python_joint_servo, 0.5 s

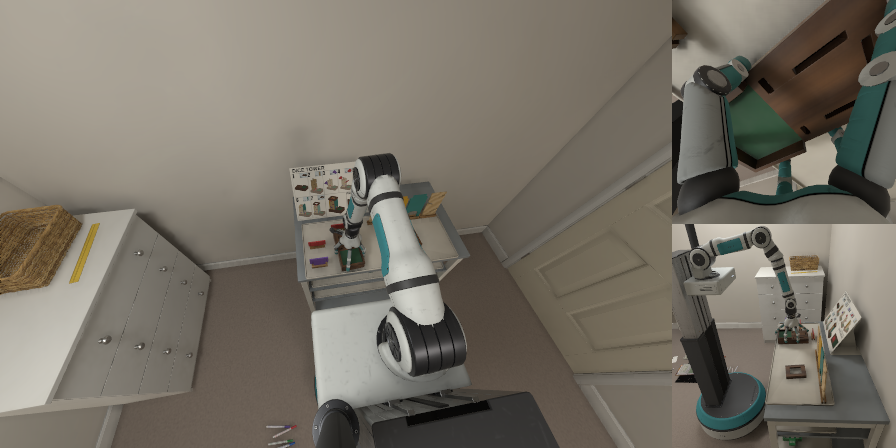R joints -3 69 95 0 15 90, 551 23 39, 0 0 -100, 5 -100 0, 124, tips 0 -69 150, 115 -37 127, 40 58 151, -40 58 150, -109 -36 131. Torso joints 914. Base. Camera 15 177 1050, 57 -9 -82, -15 -99 0
arm.servo_j([-0.046, 1.207, 1.665, -0.007, 0.269, 1.569])
arm.gripper.move(0.124)
arm.move_thumb(0.000, -0.069, 0.150)
arm.move_index(0.115, -0.037, 0.127)
arm.move_middle(0.040, 0.058, 0.151)
arm.move_ring(-0.040, 0.058, 0.150)
arm.move_little(-0.109, -0.036, 0.131)
torso.move(0.914)
base.move(0.000, 0.000, 0.000)

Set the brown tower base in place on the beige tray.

arm.servo_j([-0.032, 1.143, 1.712, 0.012, 0.285, 1.418])
arm.gripper.move(0.109)
arm.move_thumb(0.000, -0.052, 0.148)
arm.move_middle(0.034, 0.044, 0.152)
arm.move_ring(-0.035, 0.044, 0.151)
arm.move_little(-0.111, -0.036, 0.129)
